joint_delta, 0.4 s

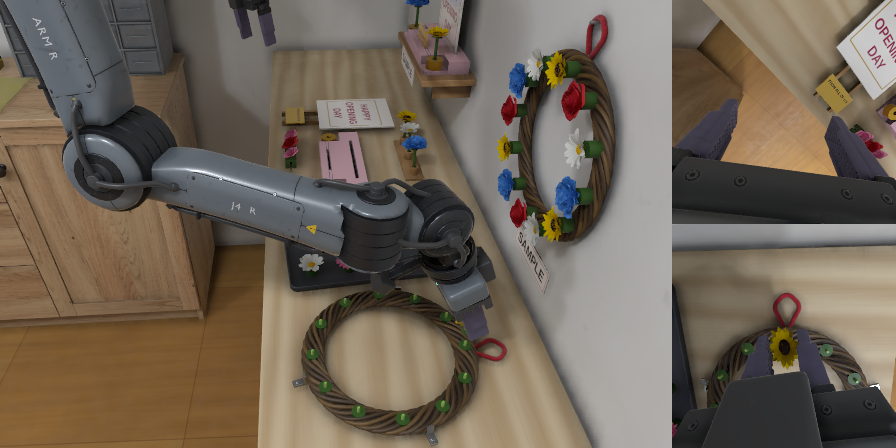R joints 1 7 35 81 -32 -62 7, 453 -491 75, 37 -6 -93, -17 -99 0, 29. L joints 35 64 -54 94 -66 -20 -58, 445 404 176, 14 -7 -99, 27 -96 11, 94. Torso joints 616. Base. Camera 74 -872 644, 33 71 -62, 91 -41 0

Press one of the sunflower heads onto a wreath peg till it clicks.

R497506489484515517496498 B500500500
